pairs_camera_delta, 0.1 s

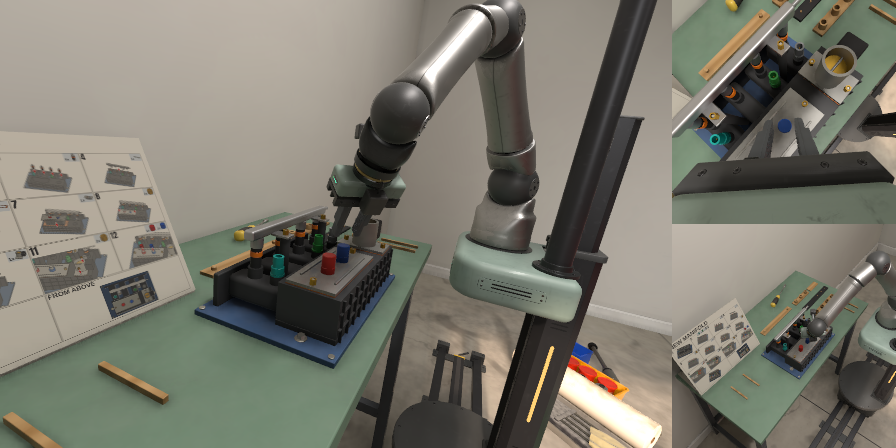R 20 8 585, -29 69 67, 92 0 39, 29. Base. Camera 311, 12 -96 -26

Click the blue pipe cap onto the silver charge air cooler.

position x=+8 y=-41 z=-18 rotation rx=+0.1 ry=+0.0 rz=+0.0 grip=+40
